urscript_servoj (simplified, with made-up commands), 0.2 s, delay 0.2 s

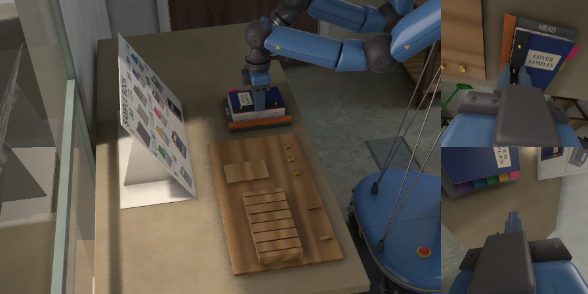R joints -5 7 110 0 -77 -86, 603 -168 109, 64 6 -76, 77 0 64, 0. L joints -21 39 63 0 -102 21, 615 9 67, 0 0 -100, 0 -100 0, 21. Torso joints 658. Base. Camera 877 1413 1109, -8 -76 -64, -99 14 -5
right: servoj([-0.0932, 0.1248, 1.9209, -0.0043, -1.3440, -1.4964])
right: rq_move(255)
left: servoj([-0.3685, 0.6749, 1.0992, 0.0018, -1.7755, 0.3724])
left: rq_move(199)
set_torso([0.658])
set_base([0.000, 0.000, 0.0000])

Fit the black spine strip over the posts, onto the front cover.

left: servoj([-0.3668, 0.6743, 1.0989, 0.0019, -1.7749, 0.3707])
left: rq_move(169)
set_base([0.000, 0.000, -0.0003])
